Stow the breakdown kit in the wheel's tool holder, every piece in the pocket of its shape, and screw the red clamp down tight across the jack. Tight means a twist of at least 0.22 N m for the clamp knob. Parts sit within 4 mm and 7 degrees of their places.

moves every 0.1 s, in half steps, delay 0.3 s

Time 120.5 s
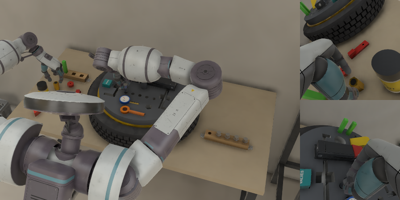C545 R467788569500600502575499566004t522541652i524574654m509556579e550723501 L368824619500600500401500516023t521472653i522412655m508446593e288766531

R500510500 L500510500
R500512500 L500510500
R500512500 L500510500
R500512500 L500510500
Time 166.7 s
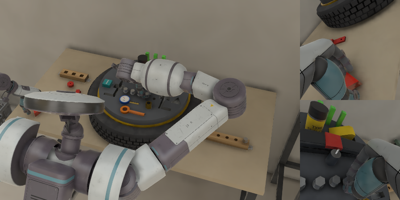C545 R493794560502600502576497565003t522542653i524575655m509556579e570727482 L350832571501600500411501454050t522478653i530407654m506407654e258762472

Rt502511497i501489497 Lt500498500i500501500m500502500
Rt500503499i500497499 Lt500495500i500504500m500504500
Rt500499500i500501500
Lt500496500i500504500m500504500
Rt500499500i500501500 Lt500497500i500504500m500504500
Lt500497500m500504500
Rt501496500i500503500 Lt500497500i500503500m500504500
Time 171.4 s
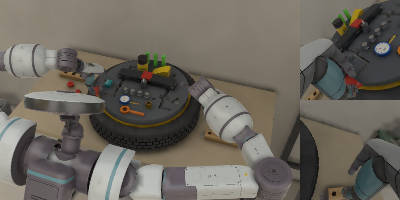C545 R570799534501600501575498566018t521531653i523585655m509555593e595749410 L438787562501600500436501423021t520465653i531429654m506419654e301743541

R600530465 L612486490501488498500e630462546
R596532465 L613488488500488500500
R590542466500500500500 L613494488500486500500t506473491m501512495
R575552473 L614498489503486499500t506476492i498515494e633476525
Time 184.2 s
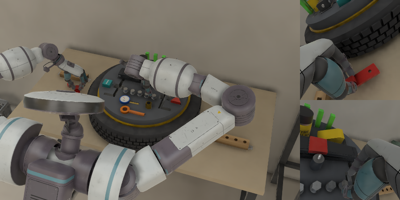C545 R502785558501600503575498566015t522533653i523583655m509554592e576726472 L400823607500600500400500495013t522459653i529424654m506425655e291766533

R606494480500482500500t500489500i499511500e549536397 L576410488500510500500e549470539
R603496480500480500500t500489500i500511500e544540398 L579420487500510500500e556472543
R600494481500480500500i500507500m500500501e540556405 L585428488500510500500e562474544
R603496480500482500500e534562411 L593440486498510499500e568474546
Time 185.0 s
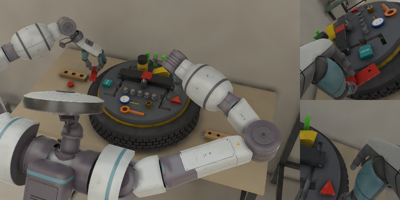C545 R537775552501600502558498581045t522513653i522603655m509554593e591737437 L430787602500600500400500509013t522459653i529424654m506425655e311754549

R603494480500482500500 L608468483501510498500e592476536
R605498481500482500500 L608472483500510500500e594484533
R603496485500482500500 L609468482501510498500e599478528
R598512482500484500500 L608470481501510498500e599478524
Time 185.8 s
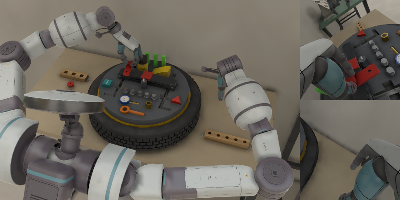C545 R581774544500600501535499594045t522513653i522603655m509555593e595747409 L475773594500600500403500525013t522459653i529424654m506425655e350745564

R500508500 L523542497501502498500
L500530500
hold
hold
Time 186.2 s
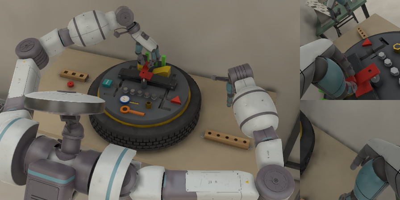C545 R588782543501600501531499595045t522513653i522603655m509555593e595751406 L494773591499600500405499531013t522459653i529424654m506425655e367744567

hold
hold
hold
L499500502
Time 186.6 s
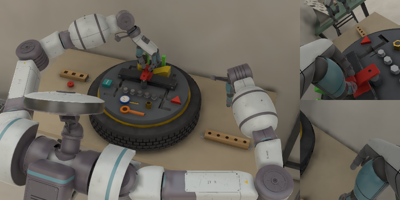C545 R588781543501600501531499595045t522513653i522603655m509555593e595751406 L494777591500600500405500531013t522459653i529424654m506425655e367746567

hold
hold
L500500500
L500504500500504500500
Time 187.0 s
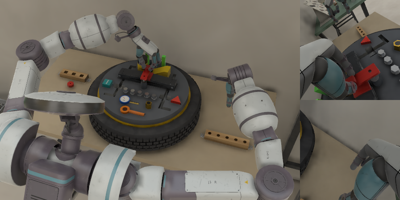C545 R588782543501600501531499595045t522513653i522603655m509555593e595751405 L494777591500600500405500531013t522459653i529424654m506425655e367746567

L500508500501506498500
L500510500501506498500
L500508500501504498500
L500508500500504500500
L500510500
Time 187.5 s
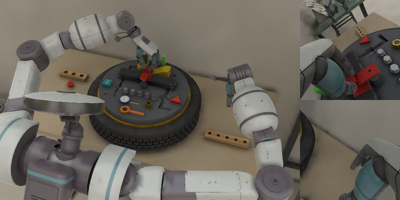C545 R588782543501600501531499595045t522513653i522603655m509555593e595751405 L494778591500600501406500533013t522459653i529424654m506425655e367747567

L500510500
L500510500
L500510500
L500510500
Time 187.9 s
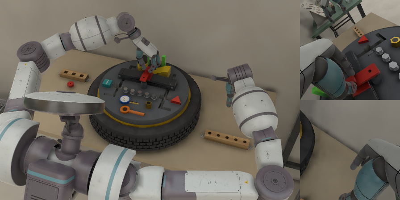C545 R588782543501600501531499595045t522513653i522603655m509555593e595751405 L494780591501600501407500535013t522459653i529424654m506425655e367749567

L500510500
L500510500
hold
L498502499
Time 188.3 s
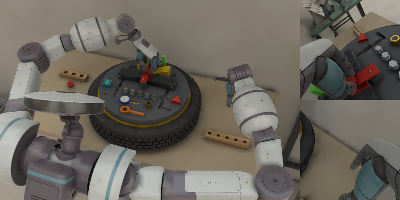C545 R588782543501600501531499595045t522513653i522603655m509555593e595751405 L494782591501600501406500535013t522459653i529424654m506425655e367750568

hold
L500502500
Lt502474490i500518493
Lt501488497i500508498m500505498
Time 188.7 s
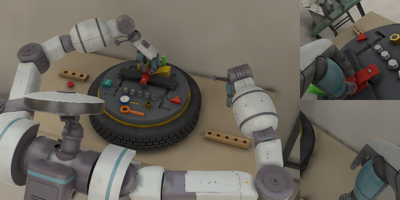C545 R588782543501600501531499595045t522513653i522603655m509555593e595751405 L494783591501600501406500535013t522459653i529424654m506425655e367751568

R500500500 Lt500501500i499500500m500500501
Li500499500m500499500
Li500499500m500499500
Lt500500499i500499500m500498500
Lt500501500i500498500m500497500
Lt500505500i500494500m500493500
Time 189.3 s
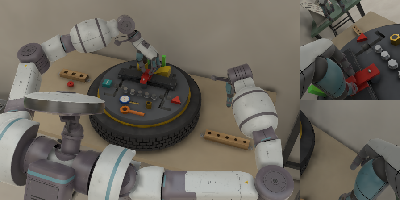C545 R588782543501600501531499595045t522513653i522603655m509555593e595751405 L494783591501600501406500535017t521461653i529423654m506424655e367751568

Lt500507500i500493500
L500500500t500505500i500495500
Li500499500
L500486500
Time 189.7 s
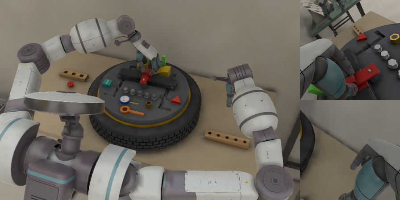C545 R588782543501600501531499595045t522513653i522603655m509555593e595751405 L494784591500600501406500535024t521464653i529419654m506419655e367751568

L500466500e504478498
L496446502e500466496
L488434505
L465462510
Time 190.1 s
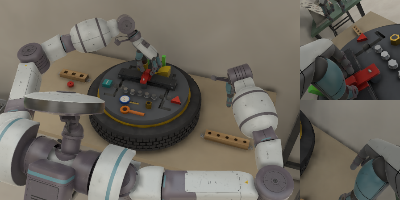C545 R588782543501600501531499595045t522513653i522603655m509555593e595751405 L494782591500600501406500535031t521468653i529416654m506417655e367751568

L441500519
L434530520e445520496
L444530517e450518495
L470516508e474508497
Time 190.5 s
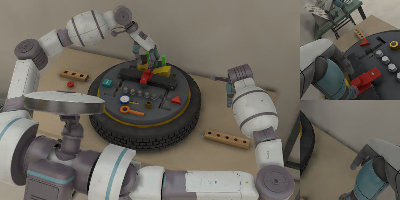C545 R588782542501600501531499595045t522513653i522603655m509555593e595750405 L490772592501600501406500535031t521468653i529416654m506417655e366745567

L490510501e489504499
hold
hold
hold
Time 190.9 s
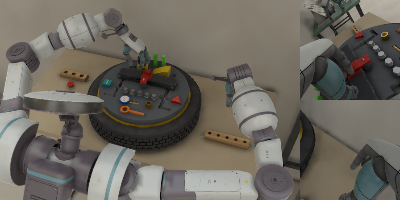C545 R588781543501600501531499595045t522513653i522603655m509555593e595750405 L480777596501600501406501535031t521468653i529417654m506417655e356749566

hold
Li500499500
Lt500507502i500491502m500506496
Lt500522503i497475503m501522479
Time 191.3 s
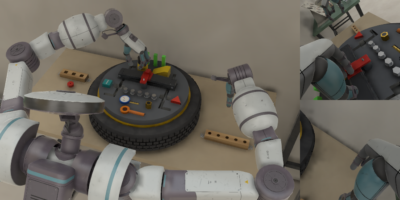C545 R588782543501600501531499595045t522513653i522603655m509555593e595750405 L480777595501600501406500535031t521468653i529417654m506417655e356749566

Lt500536501i494466501m502530455
Lt500537497i493468497m502522451
Lt500526496i495478495m501505465
Lm501501484
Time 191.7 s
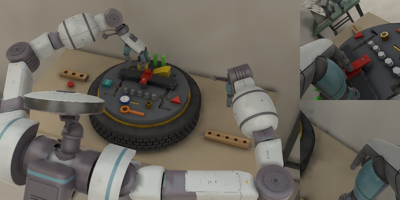C545 R588782543501600501531499595045t522513653i522603655m509555593e595750405 L480777595501600501406500535045t521481656i528399658m506432641e356749566

Lm501500493
Lm500500495
hold
hold
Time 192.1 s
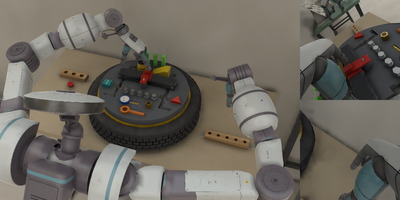C545 R588782543501600501531499595045t522513653i522603655m509555593e595750405 L480777595501600501406500535083t521513652i522371653m508446597e356749566

L477492508500492500500t500493502i500509502
L450488515500482500500t500489502i500512502
L420494524498472499500t500487501i500514501e419494481
L404510528498468499500t500489500i500512500e400500473
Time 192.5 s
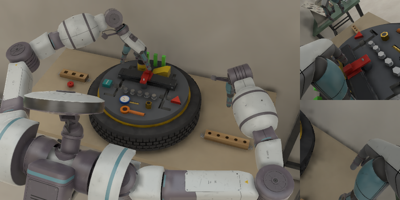C545 R588782543501600501531499595045t522513653i522603655m509555593e595750405 L480777595500600501406500535085t521514652i522371653m508445593e356749566

L394518532500464500500t500491499i500511500e394506468
L394524532500464500500t500491500i500510500e394512463
L394524532500464500500t500490500i500511500e401510460
L395528530500464500500t500489500i500511500e407510457
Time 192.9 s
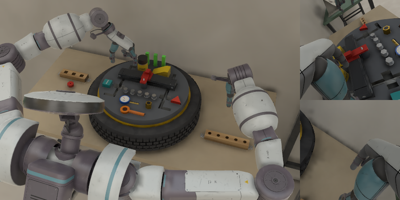C545 R588782543501600501531499595045t522513653i522603655m509555593e595750405 L463777601501600500401501515061t521499653i522389655m508445593e341748562

L400534531500464500500t500490500i500505500e412508452
L402548527500464500500t500490500i500505500
L406556527499464502500t500499500
L408560528499464502500t501491499i501514498m500500498
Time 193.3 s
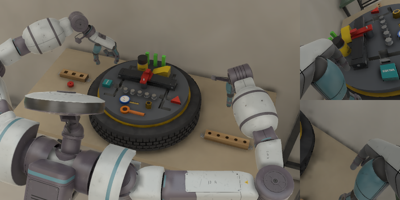C545 R588781543501600501531499595045t522513653i522603655m509555593e595751405 L441783608501600501401501488042t521487653i522402655m508445593e320750554

L408558528500464500500t500500499i500502500m501500500e434512451
L407558526500464500500t500497500m500500501
L407556526500462500500
L409560527502464501500
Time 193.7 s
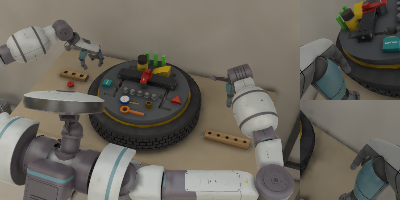C545 R588782543501600501531499595045t522513653i522603655m509555593e595750405 L421794614501600500407501463030t522479653i522410654m508445592e304754545

L410560529502464501500
L412562526500464500500
L424570521500468500500e467512465
L440578517501476503500e477512476
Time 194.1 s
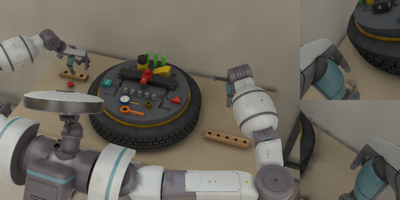C545 R588781543501600501531499595045t522513653i522603655m509555593e595750405 L402807619501600500420501440031t521478653i522406655m508445593e292757535

L466572511501488503500e492514491
L486560504e496510495
L498534499e500504500
Le500502500
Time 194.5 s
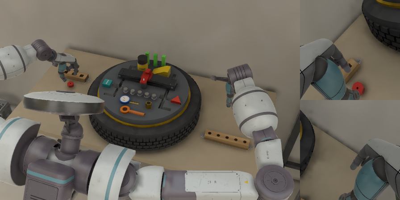C545 R588782543501600501531499595045t522513653i522603655m509555593e595750405 L387822624501600500434500424031t521478653i522406655m508445593e285761527

hold
L500500500500498500500
hold
hold
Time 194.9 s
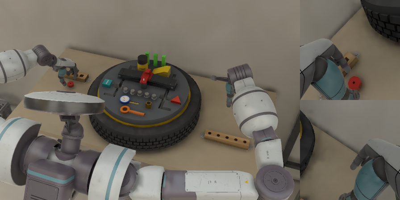C545 R588782543501600501531499595045t522513653i522603655m509555593e595751405 L386828624500600500435500424031t522478653i522406655m508445593e285762527

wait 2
L500498500
L503498499
hold
L500500500
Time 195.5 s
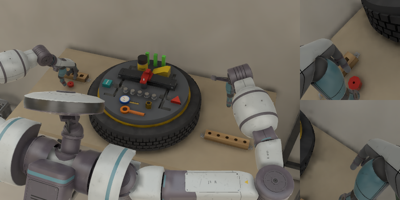C545 R588782543501600501531499595045t522513653i522603655m509555593e595751405 L386828624500600500435500424031t522478653i522406655m508445593e285762527

hold
hold
L500502500
L499506502
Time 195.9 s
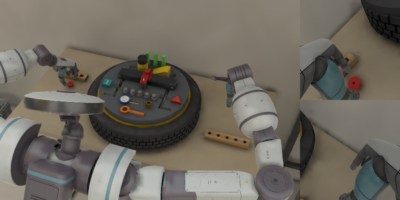C545 R588782543501600501531499595045t522513653i522603655m509555593e595751405 L386828624500600500435500424031t521478653i522406655m508445593e285762527

L497510501
L497512501
L497510501503500499500
L500510500
L500510500
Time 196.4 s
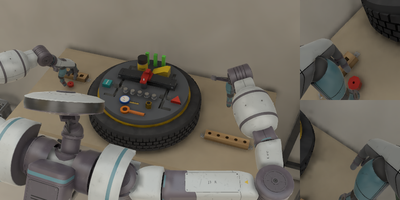C545 R588782543501600501531499595045t522513653i522603655m509555593e595751405 L386829624500600500435500424031t522478653i522406655m508445593e285763527

L500510500
L500510500
L500510500
L500510500
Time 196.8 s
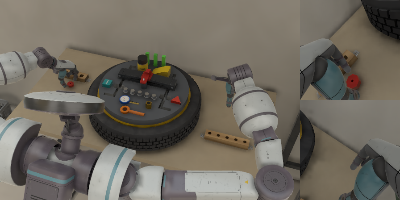C545 R588782543501600501531499595045t522513653i522603655m509555593e595751405 L386831624501600501435501424031t522478653i522406655m508445593e285763527

L500512500
L500510500
hold
hold
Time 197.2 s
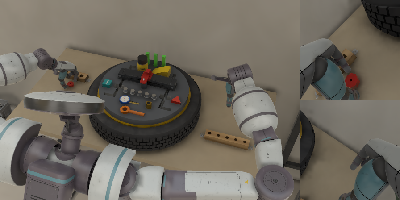C545 R588782543501600501531499595045t522513653i522603655m509555593e595751405 L386833624501600501435501424031t522478653i522406655m508445593e285764527

hold
Lt500497500i500503500
Lt500493500i500507500
Lt500490500i501510500
Lt500489500i501511500
Lt500497500i500504500
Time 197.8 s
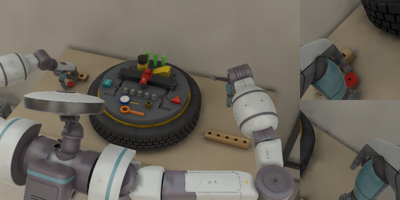C545 R588782543501600501531499595045t522513653i522603655m509555593e595751405 L386834624501600501435501424031t522477653i522407655m508445593e285764527

Lt500497499i500505499m500500499
Lt500491497i501510497m500501496
Lt501485496i502515496
L500488500m500500496
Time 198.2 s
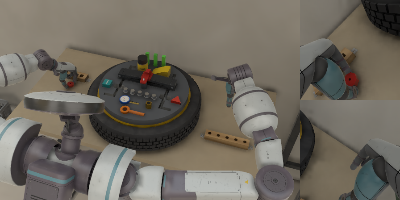C545 R588782543501600501531499595045t522513653i522603655m509555593e595751405 L386834624501600501435501424017t522468654i523416655m508445593e285764527

L500466500t502485497i502515497m500500496
L506440497m500500496
L519422490499496502500i502515496m500500496
L542416483499490502500m500500496e511474513
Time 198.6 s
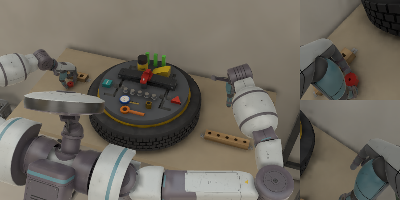C545 R588782543501600501531499595045t522513653i522603655m509555593e595751405 L386834624501600501435501424015t521468653i523418654m508446589e285764527

L563426474498482499500e521474524
L579438467500480500500t502484496i502514496m500500496e527478529
L584446465500478500500e535480536
L587446464500478500500
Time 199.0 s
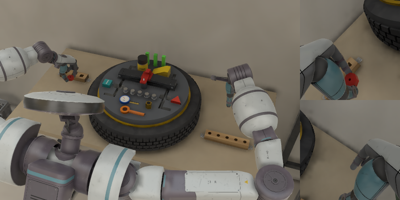C545 R588781543501600501531499595045t522513653i522603655m509555593e595751405 L390819622500600501438501422015t521468653i523418655m508446584e285761528

L585446463500478500500m500499498
L585448463499478502500
L585448463499478502500e561472551
L588448463500478500500e570464551
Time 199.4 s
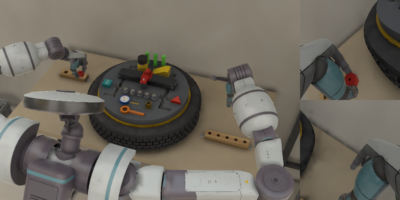C545 R588781543501600501531499595045t522513653i522603655m509555593e595750405 L407807615501600501451501413015t521468653i523418655m508446580e292756535

L588448463500478500500e577462551
L588448463500478500500
L587456460499478502500
L591456462501478503500e595464547
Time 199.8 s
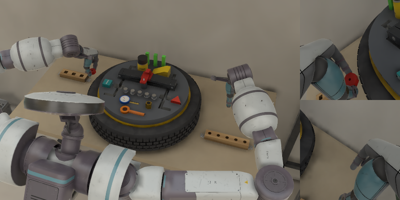C545 R588782543501600500531499595045t522513653i522603655m509555593e595751406 L425796607501600500466501406016t521468653i523418655m508445579e305751545

L591456462502478501500e603458542
L592460460500478500500e606458540
L593464458500478500500e615462533
L594468459499478502500e615464528
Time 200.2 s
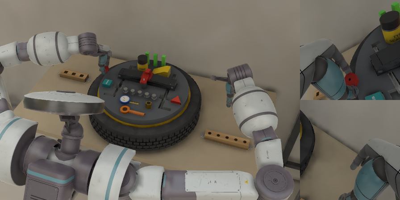C545 R588782543501600501531499595045t522513653i522603655m509555593e595750405 L443786599501600501482501402016t521468653i523418655m508445579e323744555

L594468459500478500500e619464521
L594468459500478500500e623464515
L594470459500478500500e621444502
L591478462502480501500e612438492
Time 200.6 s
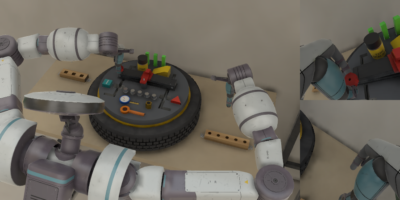C545 R588782543501600501531499595045t522513653i522603655m509555593e595751405 L463778590500600501498501400016t521468653i523418655m508445579e346736562

L582490466502480501500e603450489
L559516474500486500500e573464489
L528536488e534478492
L504540498500498500500e510498499
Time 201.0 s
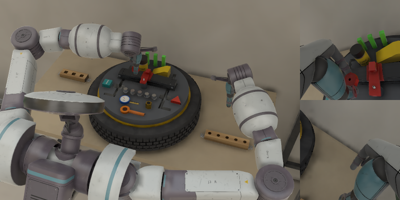C545 R588782543501600501531499595045t522513653i522603655m509555593e595751405 L482772582500600501514501401016t521468653i523418655m508445579e370725563

L497522501
hold
hold
hold
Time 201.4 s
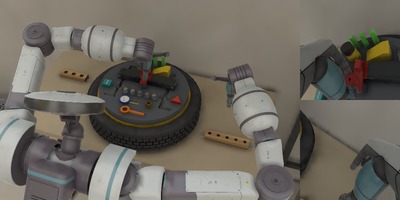C545 R588782543501600501531499595045t522513653i522603655m509555593e595751405 L490778578500600501521501402016t521468653i523418655m508445579e381721561

L499504502499500497500
L498510503
L499512502501500498500
L500512500
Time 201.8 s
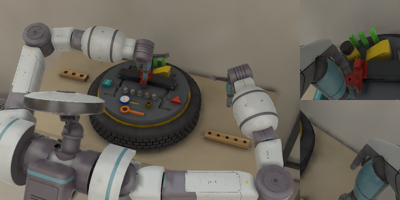C545 R588782543501600501531499595045t522513653i522603655m509555593e595751405 L490778578500600501521501402016t521468653i523418655m508445579e381721562

L501512498
L500510500
L500506500
hold
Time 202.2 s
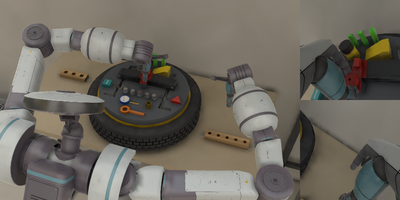C545 R588782543501600501531499595045t522513653i522603655m509555593e595751405 L490780578501600501521501402016t521468653i523418655m508445579e380723562

hold
L500504500500540500500e460506502
L500504500500578500500
L498502499500596500500e403528505
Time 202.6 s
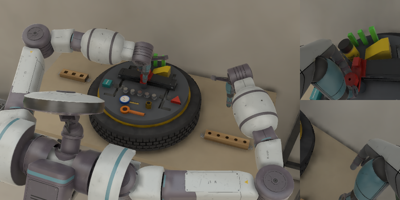C545 R588782543501600501531499595045t522513653i522603655m509555593e595751405 L490782578501600501521501402015t522467653i523417655m508445579e380723562

L500504500500598500500
L501504498499596497500e412542501
L501504498499594497500e420540498
L499504497499590497500e440530496
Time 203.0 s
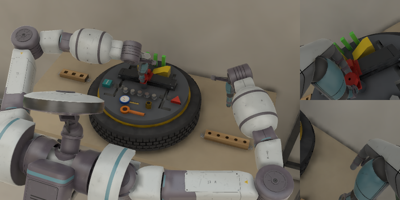C545 R588781543501600501531499595045t522513653i522603655m509555593e595750405 L490782578500600501469502405015t522467653i523417655m508445579e368726563

L499504497498584499500t502486497i502516496m500499500
L501502498498582499500e475542504
L500502500498580499500
L501502498498580499500e513572514
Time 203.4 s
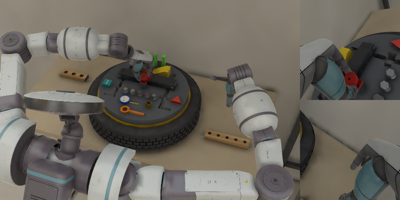C545 R588782543501600501531499595045t522513653i522603655m509555593e595750405 L490782578501600502418502443015t521466652i523416655m508445579e353732563

L501502498500582500500e535606520
L501504498500584500500e560616520
L501504498500560500500
L501502498497526501500
